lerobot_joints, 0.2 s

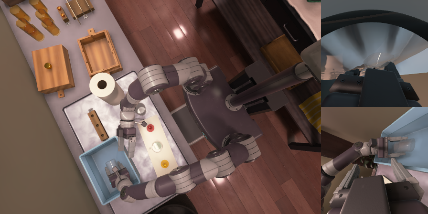R joints 9 27 25 105 -72 -68 73, 535 -64 224, 54 81 -24, 41 -50 -76, 94. L joints -9 65 11 48 53 45 49, 662 -29 84, 25 -61 -75, 91 -12 40, 61. Torso joints 886. Base. Camera 358 -48 1123, -8 -13 -99, -86 51 1
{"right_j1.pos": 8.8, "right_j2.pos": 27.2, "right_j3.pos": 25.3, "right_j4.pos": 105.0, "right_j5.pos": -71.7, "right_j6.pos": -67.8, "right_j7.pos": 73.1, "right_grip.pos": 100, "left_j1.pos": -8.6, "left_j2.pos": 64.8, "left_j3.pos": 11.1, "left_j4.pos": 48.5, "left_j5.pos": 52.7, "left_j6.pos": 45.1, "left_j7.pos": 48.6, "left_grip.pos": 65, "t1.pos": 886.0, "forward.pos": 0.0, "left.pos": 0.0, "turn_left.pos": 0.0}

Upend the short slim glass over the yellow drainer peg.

{"right_j1.pos": 9.0, "right_j2.pos": 27.9, "right_j3.pos": 25.3, "right_j4.pos": 104.4, "right_j5.pos": -70.5, "right_j6.pos": -69.0, "right_j7.pos": 74.0, "right_grip.pos": 100, "left_j1.pos": -7.5, "left_j2.pos": 61.1, "left_j3.pos": 13.2, "left_j4.pos": 50.6, "left_j5.pos": 60.4, "left_j6.pos": 46.1, "left_j7.pos": 45.4, "left_grip.pos": 54, "t1.pos": 886.1, "forward.pos": 0.0, "left.pos": 0.0, "turn_left.pos": 0.0}
